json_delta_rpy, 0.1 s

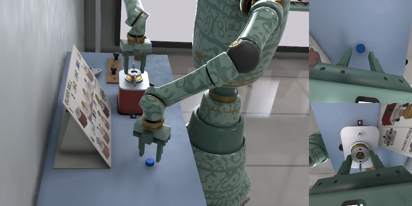R 429 16 937, 0 0 -100, 100 -4 0, 53. L 480 377 819, -1 1 -100, -72 70 1, 49. Base. Camera 878 1327 1677, -32 -78 -54, -94 33 8

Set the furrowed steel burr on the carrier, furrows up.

{"right": {"position": {"x": 0.0, "y": 0.1, "z": -2.4}, "grip": 0.39}}
